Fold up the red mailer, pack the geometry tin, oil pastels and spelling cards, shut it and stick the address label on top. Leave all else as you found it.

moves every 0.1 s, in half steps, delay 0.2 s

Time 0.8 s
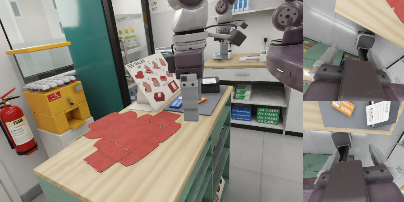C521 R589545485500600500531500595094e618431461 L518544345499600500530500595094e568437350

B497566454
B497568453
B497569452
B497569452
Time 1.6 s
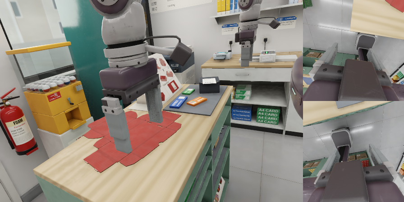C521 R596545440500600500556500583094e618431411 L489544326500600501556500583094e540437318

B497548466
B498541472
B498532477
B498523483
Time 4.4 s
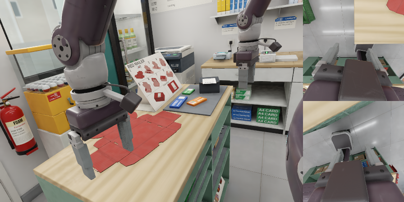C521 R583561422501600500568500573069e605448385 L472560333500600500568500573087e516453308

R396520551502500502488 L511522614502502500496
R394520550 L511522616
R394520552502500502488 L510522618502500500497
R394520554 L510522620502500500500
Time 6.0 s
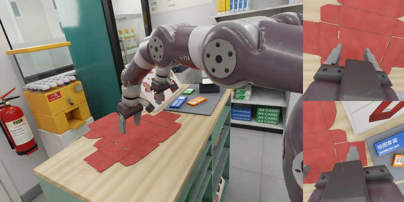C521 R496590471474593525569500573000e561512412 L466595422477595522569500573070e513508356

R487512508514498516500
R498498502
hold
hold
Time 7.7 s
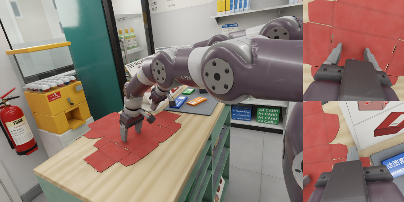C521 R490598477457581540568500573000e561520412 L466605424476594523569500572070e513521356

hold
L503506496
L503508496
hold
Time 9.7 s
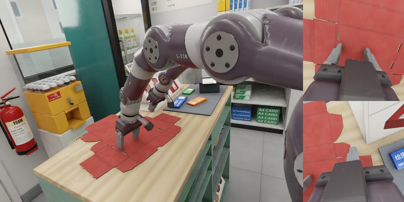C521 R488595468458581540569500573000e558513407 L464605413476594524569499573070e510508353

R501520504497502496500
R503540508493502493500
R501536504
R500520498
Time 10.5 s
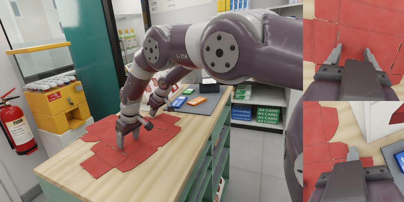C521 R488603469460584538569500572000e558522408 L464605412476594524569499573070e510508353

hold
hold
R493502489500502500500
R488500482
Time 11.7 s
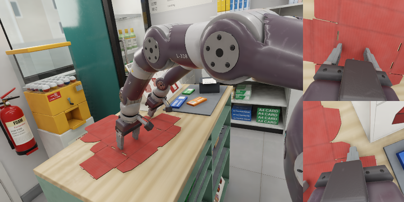C521 R486601467461583539570499571000e557521406 L464605412476594524569500573070e510508353

R483458478490500503500
R475460473485500508500
R468470465484500512500
R465480461486500514500
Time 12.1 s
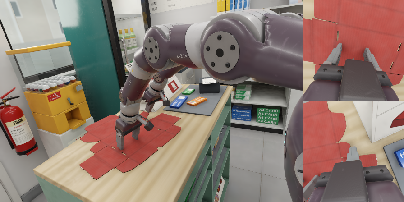C521 R483593464461585535570503571000e556516406 L464605412476594524569499573070e510508353

R461496458486500516500
R459512456483500518500
R463532459485500518500
R468546467490500517500
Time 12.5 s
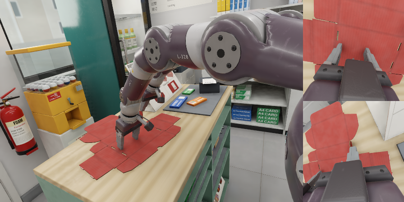C521 R476588456451583526569519570000e555513404 L464605412475594524568499573070e510508353

R477534477500500512500
R484528482507502507500
R494520487
R499506494
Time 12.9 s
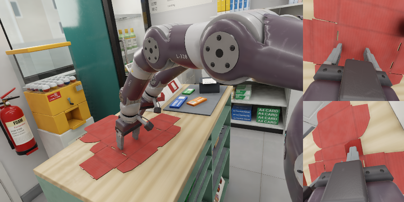C521 R469596450444579523567528568000e554519403 L464605412476594524569499573070e510508353

hold
hold
hold
hold
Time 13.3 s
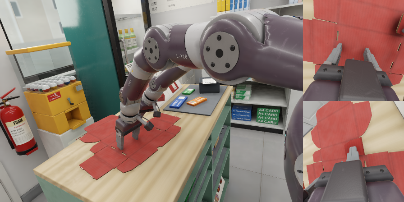C521 R469598449443579524568528568000e553521401 L464605412476594524569499573070e510508353

R502500500
hold
hold
R502500500
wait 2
R520472517501498492500
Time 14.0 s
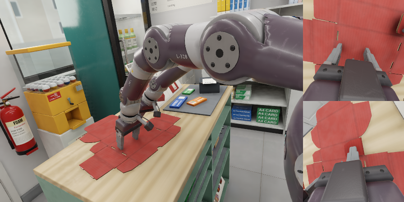C521 R469598449443579524567528568000e553521401 L464605412476594524569499573070e510508353

R539448538502498482500
R555448556509498475500
R571468560514498470500
R581488525504498470500
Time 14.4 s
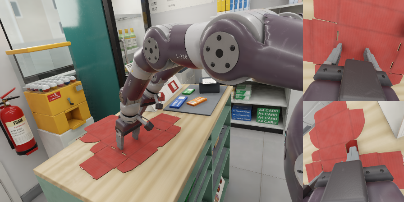C521 R474591455449583525569521570000e554516403 L464605412476594524569499573070e510508353

R587504481492500471500
R591512454484500470500
R593516440480498469500
R596518434480498471500
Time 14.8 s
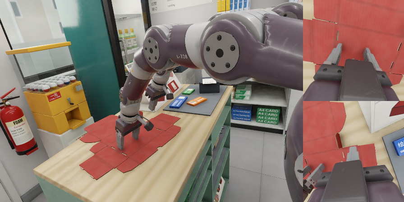C521 R491590457467591524570506571000e558506406 L464605412476594524569499573070e510508353

R596518434478500471500
R593518436478500469500
R587522439480498471500
R559536451485500480500
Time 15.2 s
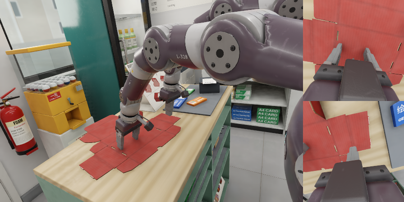C521 R512594444487599510571502571000e561495404 L464605412476594524569499573070e510508353

R531548468489500488500
R510540483495500493500
R503522492
R501512496
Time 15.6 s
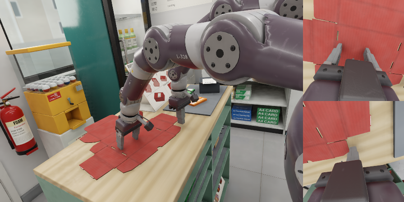C521 R522602435499600500570500571000e561495404 L464605412476594524569499573070e510508353

R500508498
hold
hold
R497502494500498500500
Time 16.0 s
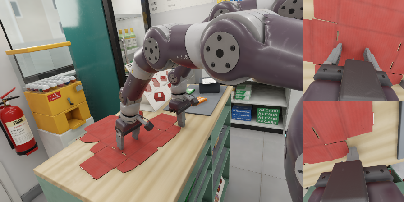C521 R522605434500600500570500571000e560498404 L464605412476594524569499573070e510508353

R493500489
R493500489500498500500
R493498491
hold
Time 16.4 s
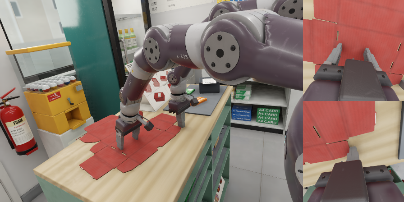C521 R521605433500600500570500572000e560498404 L464605412476594524569499573070e510508353

R497494496
R497488496
R495480495
R491470491
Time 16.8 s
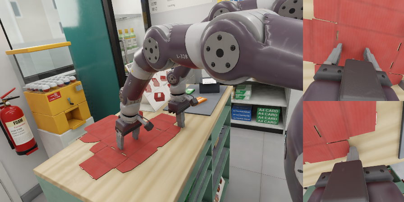C521 R521604433501600500569499572000e560498403 L464605412476594524569499573069e510508353

R487460488
R480456481493500507500
R473458474488500513500 L503510496498500500500
R466466469486500514500
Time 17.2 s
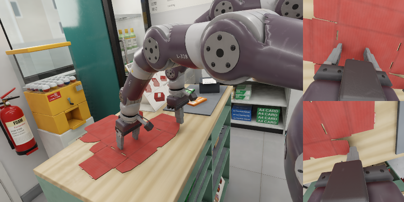C521 R520597431500600500569500572000e560494402 L464605412476594524569499573069e510508352

R463478463486500514500
R461494458484500516500
R459506458481500518500
R463518463483500518500
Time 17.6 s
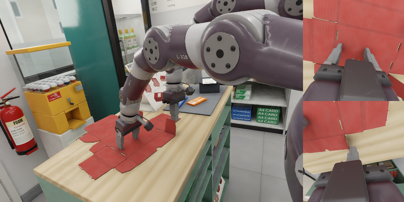C521 R513591424490599490569514571000e561489400 L464605412476594524569499573069e510508353

R470528466486500514500
R477534473493500507500
R484534482500500500500
R493520491502500498500
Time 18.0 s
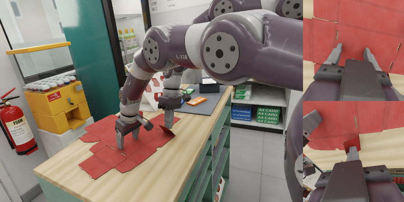C521 R505596417480596479567529569000e559493400 L464605412476594524569499573069e510508353

R499506496
hold
hold
hold
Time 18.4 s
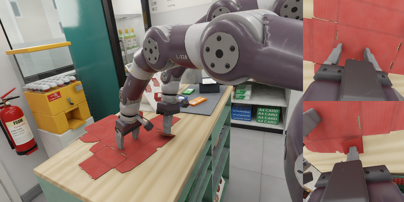C521 R504600415481596480567527569000e557497399 L464605412476594524569499573069e510508353

R520472519504500497500
R539446540509500491500
R555450558516500484500
R563468573523500479500
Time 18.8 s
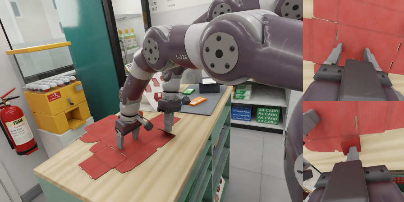C521 R507596418482597482567525570000e558495399 L464605412476594524569499573069e510508353

R547488589522500485500
R525502602519500494500
R509512610516500500500
R503516613516500502500
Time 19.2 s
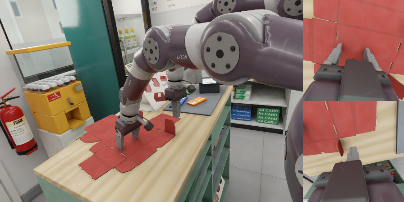C521 R517591435493600496569508572000e563489403 L464605412476594524569499573069e510508353

R501518613516502504500
R500520605515502506500
R498534572
R495548538506500501500
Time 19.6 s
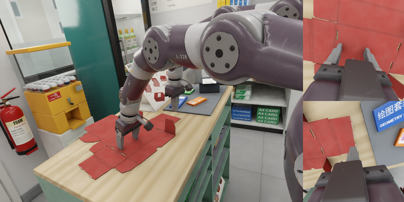C521 R518595459491599506569502572000e565501412 L464605412476594524569499573069e510508353

R494540513
R496522503
R498510500
R500508498
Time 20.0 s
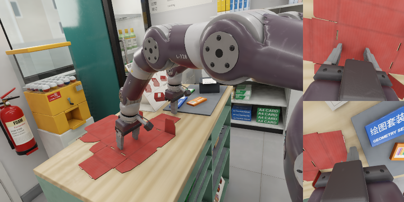C521 R517603466491599509569500572000e565515416 L464605412476594523569499573069e510508352

hold
hold
R497502492
R492502485
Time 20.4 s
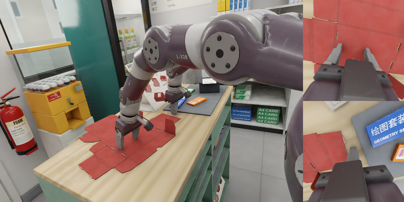C521 R517604466490599510569500572000e565517416 L464605412476594524569499573069e510508353

R490500481498502500500
R490500481
R492498487
hold
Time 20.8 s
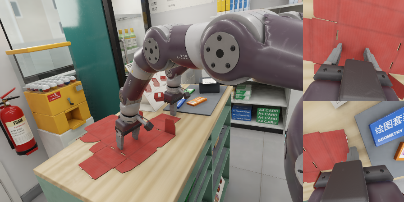C521 R515604464491599509570500571000e564516415 L464605412476594524569499573069e510508353

R497494494
R497490494
R497484494497500504500
R495478493493500507500
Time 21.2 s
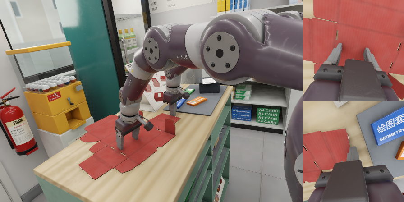C521 R515604463491599509570500571000e564515414 L464605412476594523569500573069e510508353

R491472489483502518500
R488466484476502529500
R481460477471502536500
R472456470471502538500
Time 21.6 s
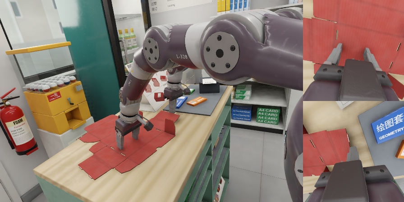C521 R514599462482598502570512571000e565511415 L464605412476594524569499573069e510508352

R465460463473502539500
R463476459475504537500
R474510470483502524500
R486542484490500511500
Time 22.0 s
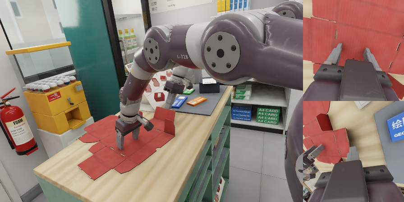C521 R508590456455588484563544564000e571506419 L464605412476594524569500573070e510508352

R493554491494500503500
R495540493
R492508487500498498500
R485476480
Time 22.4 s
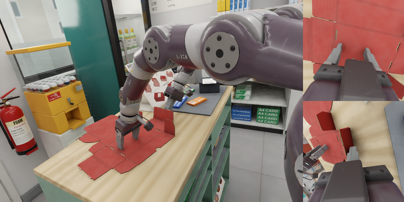C521 R505598453448583478560553560000e571512420 L464605412476594523569499573070e510508352

R475458473503498492500
R470456468508498487500
R463462463515498480500
R459470458520498472500
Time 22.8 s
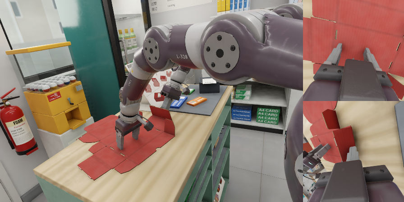C521 R501593449452585479561549562000e569510418 L464605412476594523569500573069e510508352

R455480456527498467500
R455490456533500468500
R457500456536500473500
R463506463535500478500
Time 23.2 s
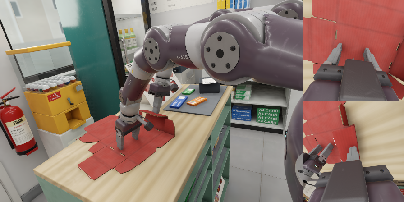C521 R493587441472596493568525569000e560503408 L464605412476594523569500573070e510508353

R493502493515502492500
R525492527491502507500
R543484544476500515500
R543478544475498519500
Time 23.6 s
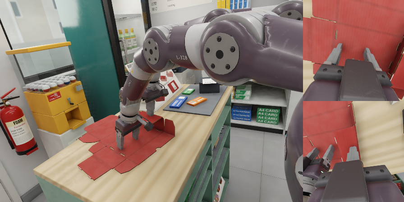C521 R489586436482598508570507571000e553503398 L464605412476594524569499573070e510508353

R527484528484500514500
hold
hold
hold
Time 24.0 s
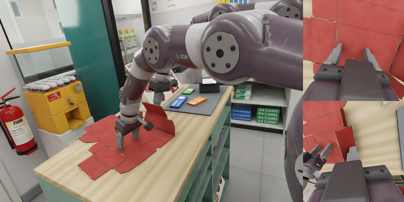C521 R496583444472596494568524569000e560499407 L464605412476594523569499573070e510508352

R527480526506500497500 L497474496500500502471
R547458545511500495510 L485444492502500502460
R525436524515502494500 L450444485505502507460
R490430487519502494537 L415472472509502511477
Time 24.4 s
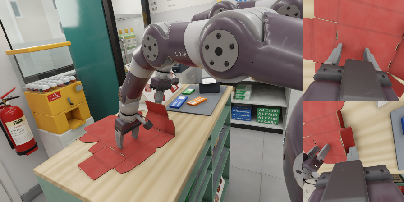C521 R499580448473596497569521570000e561497408 L463601412476594524569500573052e510507352

R455452458521500495500 L390492465514502514500
R435486445521500497528 L380500464516502514486
R427506440520500499500 L377502465516502516500
R433516443518502498505 L387500471514502516500
